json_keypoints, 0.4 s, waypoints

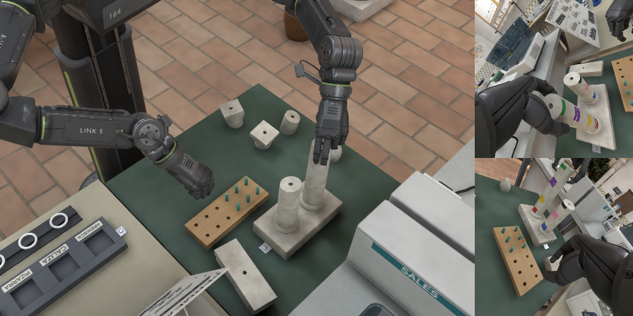R 501 -197 152, 0 0 -100, 91 41 0, 9, tips 12 24 104, 13 54 105, 5 36 62, -8 34 56, -18 33 50. L 666 12 239, 2 0 -100, -52 85 -1, 56, tips 12 -4 104, 20 -73 105, 5 -74 105, -8 -35 50, -18 -34 45. Base. Camera 998 -637 1067, -42 48 -77, 76 66 0
{"right": {"points": [500.2, -196.8, 272.4, 487.4, -203.1, 152.4, 513.9, -191.3, 152.5], "thumb": [12.2, 23.7, 104.5], "index": [12.9, 54.2, 105.1], "middle": [5.2, 36.4, 62.1], "ring": [-8.3, 33.7, 55.6], "little": [-18.1, 32.6, 50.1]}, "left": {"points": [663.9, 12.2, 358.6, 646.4, 44.5, 238.1, 686.2, -20.7, 239.1], "thumb": [12.1, -4.3, 104.4], "index": [20.3, -73.1, 105.3], "middle": [5.1, -73.6, 105.5], "ring": [-8.1, -34.5, 49.8], "little": [-18.4, -33.8, 45.2]}, "base": [0.0, 0.0, 0.000]}

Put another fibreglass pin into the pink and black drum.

{"right": {"points": [500.3, -179.3, 257.8, 487.8, -185.0, 137.8, 513.5, -174.1, 137.8], "thumb": [13.2, 24.7, 104.5], "index": [12.6, 53.9, 104.9], "middle": [5.1, 36.4, 61.9], "ring": [-8.3, 33.8, 55.2], "little": [-17.9, 32.5, 50.1]}, "left": {"points": [662.8, 12.9, 385.0, 644.9, 46.0, 264.5, 685.6, -20.8, 265.5], "thumb": [13.1, -3.2, 104.4], "index": [20.3, -73.7, 105.3], "middle": [5.1, -75.1, 105.5], "ring": [-8.1, -33.8, 54.0], "little": [-17.9, -32.1, 49.2]}}
